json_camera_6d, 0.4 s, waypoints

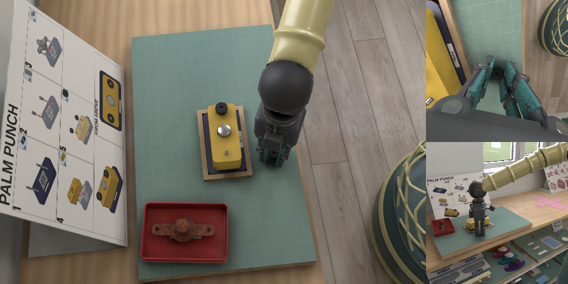R 122 16 1007, 3 45 89, 94 29 -17, 21. Camera 964, -3 -45 -89
{"arm": {"position": [0.122, 0.016, 1.007], "rotation": [0.333, -0.845, 0.419, 0.942, 0.285, -0.175], "gripper": 0.021}}

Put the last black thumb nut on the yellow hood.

{"arm": {"position": [0.114, -0.013, 0.949], "rotation": [-0.221, -0.866, 0.449, 0.975, -0.209, 0.077], "gripper": 0.016}}
